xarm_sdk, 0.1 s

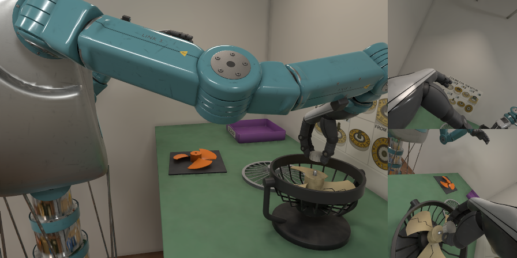R 511 -440 184, 1 0 -100, 21 98 0, 25, tips 15 27 124, 23 66 125, 7 66 125. L 460 97 431, 10 -96 -26, -98 -5 -19, 96, tips 15 12 123, 21 -106 124, 4 -106 125. Base. Camera -30 -788 431, 51 81 -30, 84 -54 -2
right.set_servo_cartesian([510.6, -440.4, 184.3, -179.8, 0.4, 167.6])
right.set_gripper_position(219)
right.move_thumb(14.8, 26.5, 124.1)
right.move_index(23.3, 66.1, 124.7)
right.move_middle(7.0, 66.4, 125.3)
left.set_servo_cartesian([460.3, 97.0, 430.8, -143.8, -71.0, -121.9])
left.set_gripper_position(850)
left.move_thumb(15.1, 11.9, 123.1)
left.move_index(21.2, -105.6, 124.3)
left.move_middle(4.1, -106.1, 125.3)
base.move(0.0, 0.0, 0.0)

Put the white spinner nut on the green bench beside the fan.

right.set_servo_cartesian([509.9, -440.5, 186.0, -179.8, 0.3, 152.1])
right.set_gripper_position(88)
right.move_thumb(14.9, 38.3, 121.1)
right.move_index(23.0, 62.9, 123.9)
right.move_middle(6.6, 58.5, 122.6)
left.set_servo_cartesian([460.2, 96.9, 430.8, -143.8, -71.0, -121.9])
